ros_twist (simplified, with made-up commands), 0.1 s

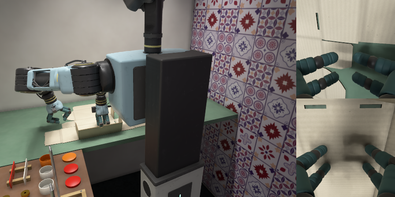R 431 87 17, 0 0 -100, -100 9 0, 62, tips 19 -38 131, 19 40 131, -19 40 131, -19 -36 131. L 554 281 32, -4 -28 -96, 7 96 -28, 20, tips 19 18 110, 19 -18 109, -19 -18 109, -19 18 109. Base. Camera -605 391 607, 81 -46 -37, -49 -87 1

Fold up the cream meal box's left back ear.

right_twist: {linear: {x: 0.000, y: 0.000, z: 0.000}, angular: {x: 0.00, y: 0.00, z: 0.00}}
right_gripper: {position: 0.064}
right_thumb: {thumb_x: 0.000, thumb_y: -0.011, thumb_z: 0.000}
right_index: {index_x: 0.000, index_y: 0.020, index_z: 0.000}
right_middle: {middle_x: 0.000, middle_y: 0.010, middle_z: 0.000}
right_ring: {ring_x: 0.000, ring_y: -0.020, ring_z: 0.000}
left_twist: {linear: {x: 0.000, y: 0.000, z: 0.000}, angular: {x: 0.00, y: 0.00, z: 0.00}}
left_gripper: {position: 0.020}
left_thumb: {thumb_x: 0.000, thumb_y: 0.000, thumb_z: 0.000}
left_index: {index_x: 0.000, index_y: 0.000, index_z: 0.000}
left_middle: {middle_x: 0.000, middle_y: 0.000, middle_z: 0.000}
left_ring: {ring_x: 0.000, ring_y: 0.000, ring_z: 0.000}
cmd_vel: {linear: {x: 0.000, y: 0.000}, angular: {z: 0.00}}
